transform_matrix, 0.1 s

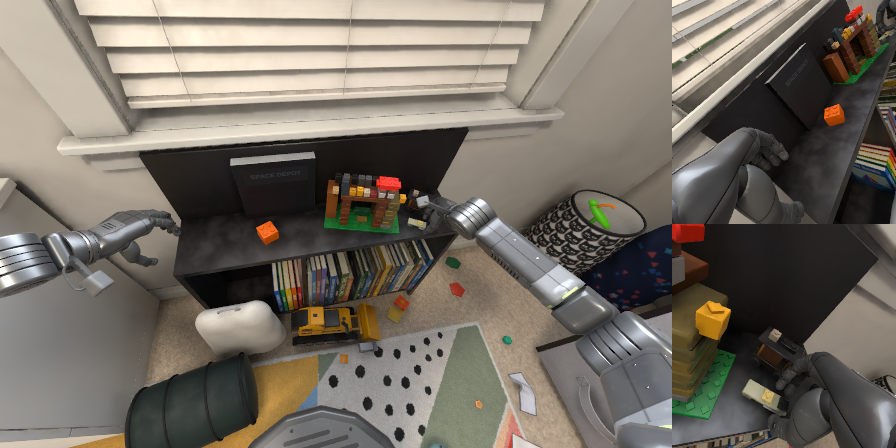R 616 -431 28, 13 8 -99, 86 -51 7, 32, tips 15 24 124, 24 70 125, 6 70 126, -10 40 66, -22 39 60. L 600 242 122, 21 -15 -97, -79 55 -26, 57, tips 14 -11 124, 21 -82 125, 4 -82 125, -13 -83 121, -28 -85 109. Camera 233 -21 627, 57 -19 -80, -22 -97 7
right matrix: 0.503 0.855 0.125 0.616 0.854 -0.514 0.083 -0.431 0.135 0.065 -0.989 0.028; gripper: 0.032; thumb: 0.015 0.024 0.124; index: 0.024 0.070 0.125; middle: 0.006 0.070 0.126; ring: -0.010 0.040 0.066; little: -0.022 0.039 0.060
left matrix: -0.575 -0.791 0.211 0.600 -0.818 0.554 -0.151 0.242 0.002 -0.260 -0.966 0.122; gripper: 0.057; thumb: 0.014 -0.011 0.124; index: 0.021 -0.082 0.125; middle: 0.004 -0.082 0.125; ring: -0.013 -0.083 0.121; little: -0.028 -0.085 0.109

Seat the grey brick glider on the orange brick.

right matrix: 0.504 0.854 0.128 0.617 0.853 -0.515 0.082 -0.430 0.136 0.068 -0.988 0.021; thumb: 0.015 0.023 0.124; little: -0.021 0.039 0.059
left matrix: -0.575 -0.790 0.213 0.600 -0.818 0.554 -0.151 0.242 0.002 -0.261 -0.965 0.123; index: 0.021 -0.083 0.125; ring: -0.012 -0.084 0.121
